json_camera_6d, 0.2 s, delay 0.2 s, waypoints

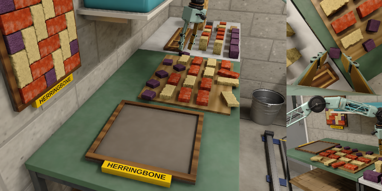R 274 -317 1592, -16 86 48, -84 14 -53, 66. Base. Camera 622, 1 -85 -52
{"arm": {"position": [0.274, -0.317, 1.592], "rotation": [0.524, 0.486, -0.699, -0.836, 0.139, -0.530], "gripper": 0.066}, "base": [0.000, 0.000, 0.000]}

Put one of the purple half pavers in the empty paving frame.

{"arm": {"position": [0.272, -0.307, 1.593], "rotation": [0.524, 0.487, -0.698, -0.836, 0.140, -0.530], "gripper": 0.066}, "base": [0.000, 0.000, 0.000]}
